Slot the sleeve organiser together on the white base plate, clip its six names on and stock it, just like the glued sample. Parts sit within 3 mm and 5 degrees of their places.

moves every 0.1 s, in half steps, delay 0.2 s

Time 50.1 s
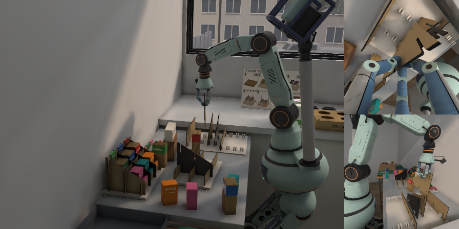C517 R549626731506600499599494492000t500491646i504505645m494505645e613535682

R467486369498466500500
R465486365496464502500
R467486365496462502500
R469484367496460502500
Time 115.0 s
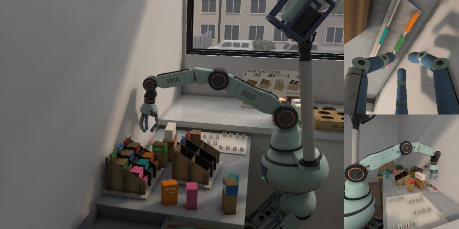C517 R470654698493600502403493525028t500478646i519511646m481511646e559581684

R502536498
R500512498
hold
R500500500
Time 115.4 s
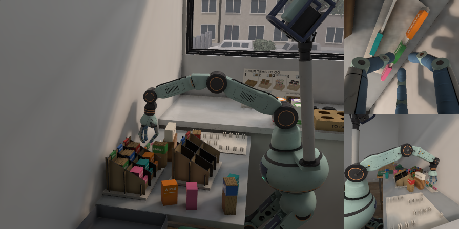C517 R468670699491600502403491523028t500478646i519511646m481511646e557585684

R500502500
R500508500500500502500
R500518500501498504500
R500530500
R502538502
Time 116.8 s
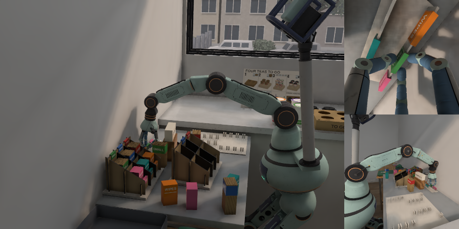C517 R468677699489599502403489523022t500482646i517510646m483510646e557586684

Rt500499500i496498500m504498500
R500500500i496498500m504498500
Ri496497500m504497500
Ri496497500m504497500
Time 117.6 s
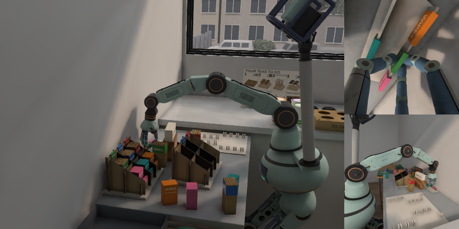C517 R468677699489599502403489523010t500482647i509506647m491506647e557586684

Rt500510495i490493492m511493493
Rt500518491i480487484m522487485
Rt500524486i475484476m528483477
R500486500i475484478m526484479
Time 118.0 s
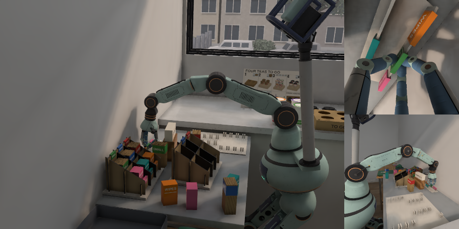C517 R469677699489599502403489523006t500483647i505504647m492505646e557586684

R500462500
R500430500m525485479
R500404500500502498500
R503382494
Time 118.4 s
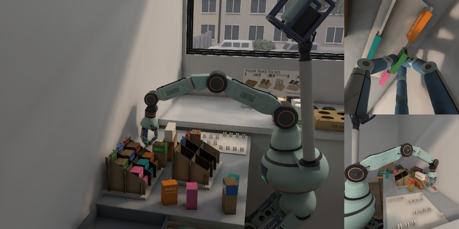C517 R469671699489599502403489523003t500484646i504504645m494504645e558585684

R510378481499502496500
R523388457499504496500
R537408427499504496500
R548438401499502496500
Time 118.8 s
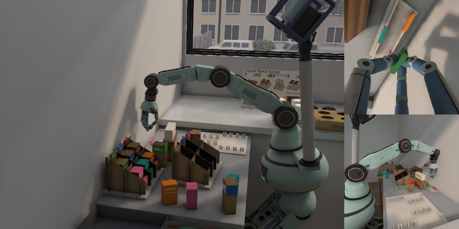C517 R470646696491600502403490524003t500484646i504504645m494504645e561577683

R554466386499502494500
R557484380497504494500
R557494380497504494500
R558494382499504494500
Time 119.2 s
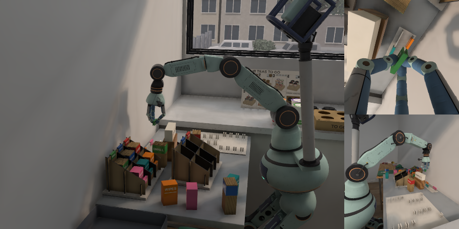C517 R479635677493600502404492526003t500484646i504504645m494504645e570563674

R557496380499504494500
R557494380
R558494382498502496500
R556496384498504496500
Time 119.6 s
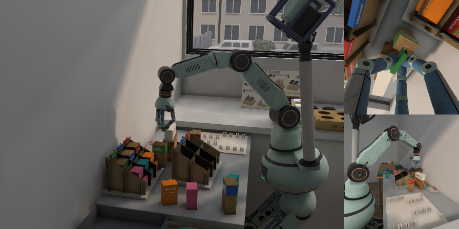C517 R493634648497600502404496529003t500484646i504504645m494504645e578555664

R554496386498504496500
R544506406499502496500
R525524446
R511528474498500498500
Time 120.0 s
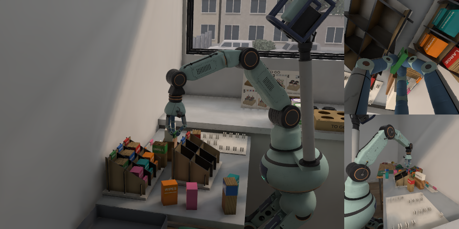C517 R505633623498600502405498531003t500484646i504504645m494504645e585551655

hold
hold
R500500500
hold
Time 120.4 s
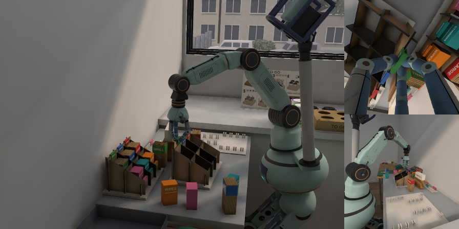C517 R508637618499600502405499532003t500484646i504504645m494504645e585552652

R498504500
R494510501504498498500
R494522499
R496536499502500500500
R500536500
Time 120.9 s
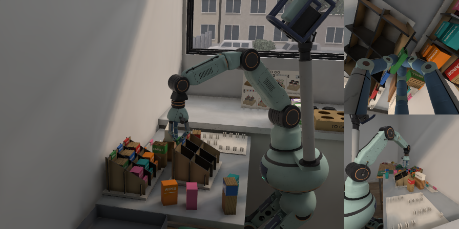C517 R507638618500600502405499531003t500484646i504504645m494504645e584553652

R502528502
R500516500
hold
hold
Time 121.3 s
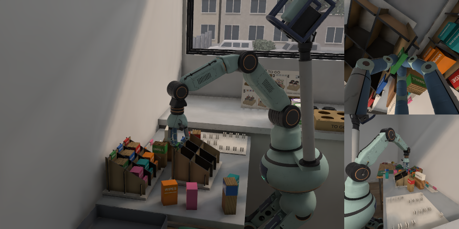C517 R507645618500600503405499531003t500484646i504504645m494504645e582555651

hold
Rt500512495i487492491m514492491
R500502500t500501500i499500500m501500500
Rt500498500i502501500m498501500
Rt500496500i503502500m497502500
Rt500495500i509504500m493503500
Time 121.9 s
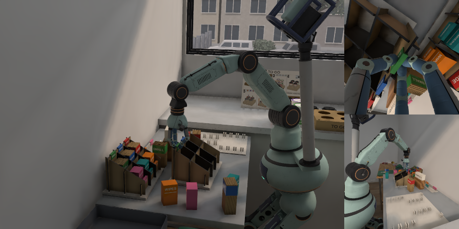C517 R507645618500600503405499531004t500484646i505504646m494504645e582555651

Rt500494500m492504501
Rt500498500i508503501
R500488500t500499500i507503501m493503501
R500470500t500501500m495502500
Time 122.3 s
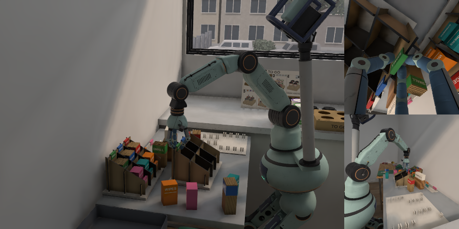C517 R507645618500600503405499531020t500477646i513508646m486508646e582555651

R492456515
R475448539500498502500
R456464568501498504500
R441494590502498504500
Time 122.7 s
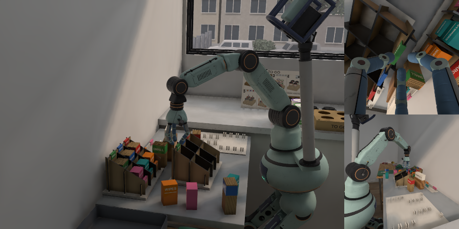C517 R506638620500600503405499531028t500477646i519511647m481511646e583553652

R434516601503496506500
R430524604501496506500
R431522606501496508500
R435522605501498508500
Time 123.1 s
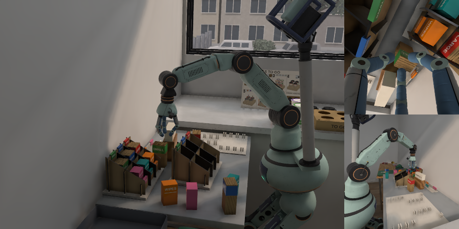C517 R493637640496600504404496528028t500478646i519511647m481511646e579556658

R435524605501498508500
R433528605503496508500
R436538599503496508500
R441556588501496508500
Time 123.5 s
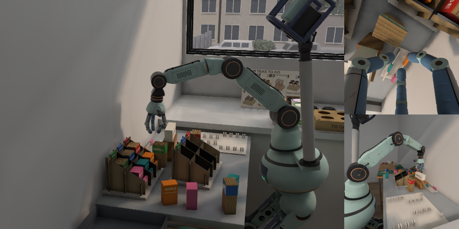C517 R480641660492600503404492527028t500478646i519511647m481511646e570564666

R451578575501498506500
R465596555503498506500
R480592531503498506500
R491570511
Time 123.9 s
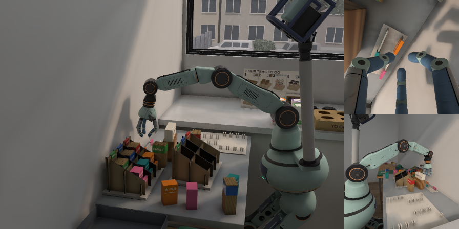C517 R466656681488599504404487524028t500478646i519511647m481511646e561577674

R498542502
hold
hold
hold
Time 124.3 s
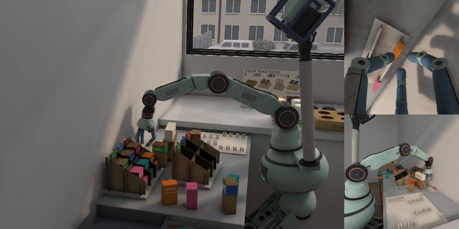C517 R465669683486599505404485523028t500478646i519511647m481511646e557583676

hold
R500512500498498502500
R502524500
R502536500
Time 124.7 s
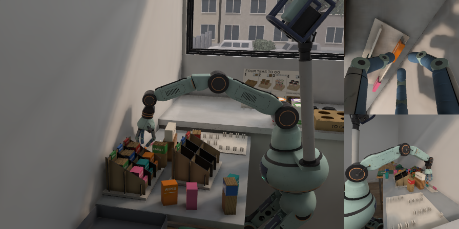C517 R465669683486599505404485523028t500478646i519511647m481511646e557583676

R502540498
R500526498
hold
hold
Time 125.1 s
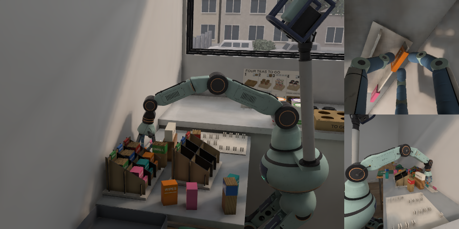C517 R465677683485599504404484523028t500478646i519511647m481511646e557585676

hold
Rt500505500i495497499m504498500
hold
Rt500505500i495497500
Rt500505500i496498500m504498500
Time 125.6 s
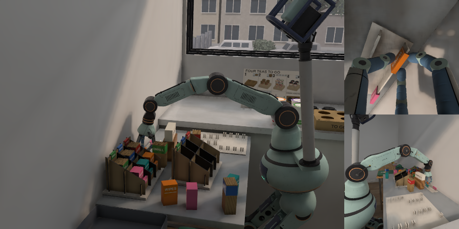C517 R465677683485599504404484523024t500480646i517510647m482510646e556585676

Rt500505500i496498500m504498500
Rt500499500i495497500m504498500
Rt500499500m504498500
R500502500i495496500m499500500
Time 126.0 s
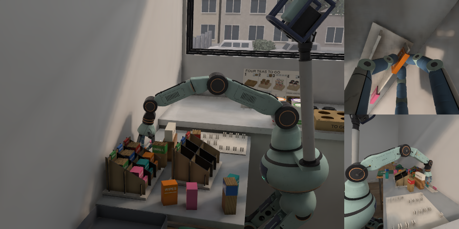C517 R465677683485599504404484523015t500484647i513508647m486508647e556585676

Ri495496499
Ri494496499
Rt500506498i494495496m506496498
Rt500515493i484489488m518490490
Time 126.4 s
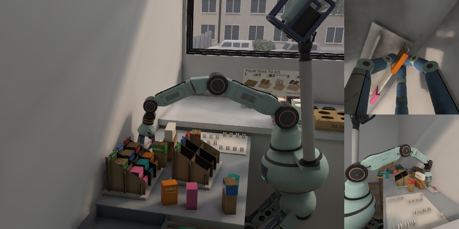C517 R465677683485599504404484523012t500483647i508506648m487508647e556585676

Rt500522488i476484479m526485482
Rt500524485i476483477m524486481
R500486500t500523486i476483478m523486481
R500462500i476483479
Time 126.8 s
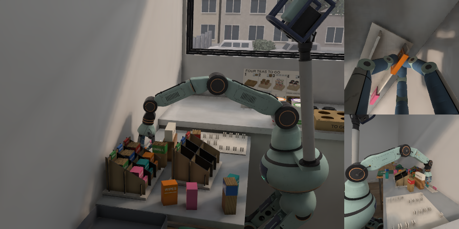C517 R465677683485599504404484523003t500485646i504505645m493505644e556585676

R500428500500488500500
R500398500504470498500
R506380499507452495500
R512374497509440495500
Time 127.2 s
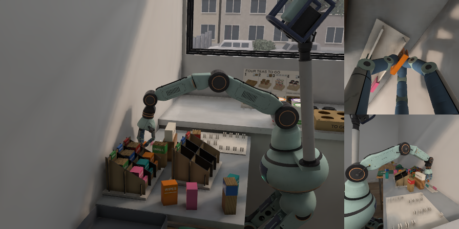C517 R465666683485599503403484516003t500485646i504505645m493505644e558582676

R527382489507434493500
R548404480507434493500
R567430471507432493500
R584454465507430493500
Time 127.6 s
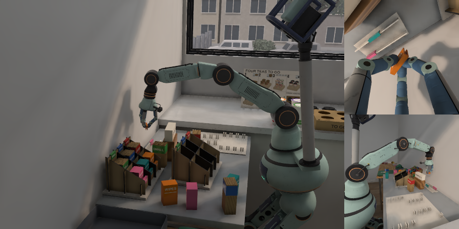C517 R469640681487599502405488472003t500485646i504505645m493505644e563573676

R590480462507432493500
R592494462507432495500t500522487i476483478
R588502463505432493500
R588502463505430493500
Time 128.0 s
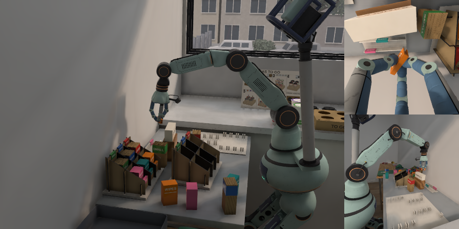C517 R487632674490599502431494428003t500485646i504505645m493505644e577556673

R584504463505432493500
R584502463503432494500
R586502463503432494500
R588502463503432494500
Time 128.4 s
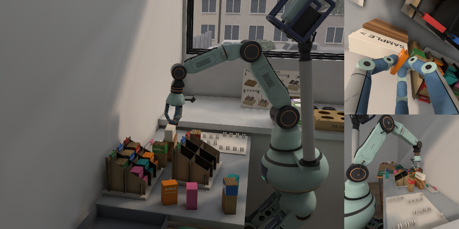C517 R504633667493600501470499405003t500485646i504505645m493505644e592544670

R588504463503432494500
R590504462501430494500
R592504462499432494500
R594506460499432494500
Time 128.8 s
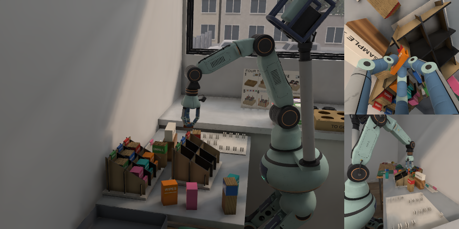C517 R523633659496600501520502402003t500485646i504505645m493505644e605537669

R595522458501430496500
R592548460499432496500
R577576468499434494500
R552602477497438494500
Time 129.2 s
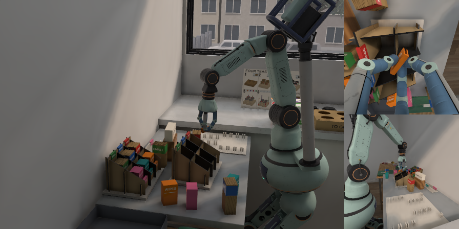C517 R546637649499600500571501429003t500485646i504505645m493505644e619533670

R527602487498450496500
R509578495498466498500
R502548500500480500500
R500520502
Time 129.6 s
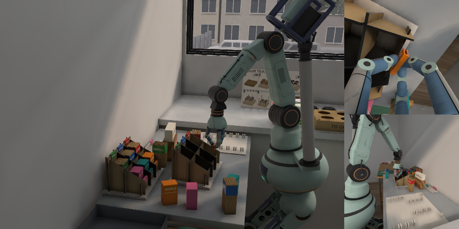C517 R556657645503600499593497464003t500485646i504505645m493505644e615534668

hold
hold
hold
R499506496498500498500
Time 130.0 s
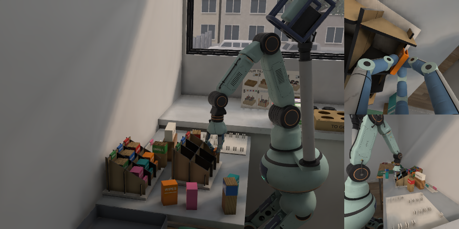C517 R556661645503600499595497470003t500485646i504505645m493505644e611535667

R499516494498498498500
R499530496
R500538500
R500532500
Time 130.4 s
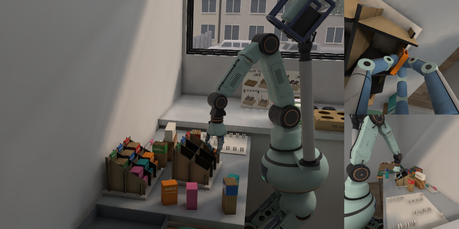C517 R556663644503600498595496470003t500485646i503505645m493505644e609536666

R500524500
hold
hold
hold
